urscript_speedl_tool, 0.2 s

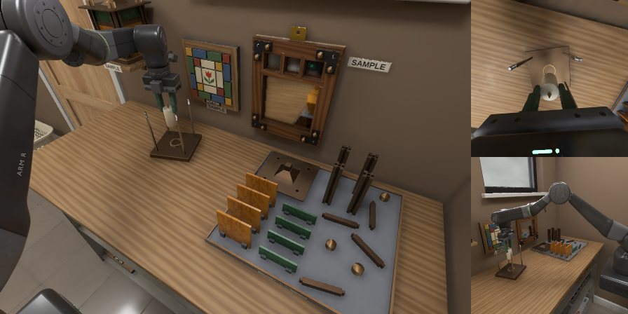R -245 421 745, 0 100 0, 97 0 -25, 36. Base. Camera 596, -2 66 75, 100 3 0

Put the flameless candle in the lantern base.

speedl(in_tool([0.000, -0.003, 0.181, 0.00, 0.00, 0.00]), a=5)
rq_move(255)
set_base([0.000, 0.000, 0.00])
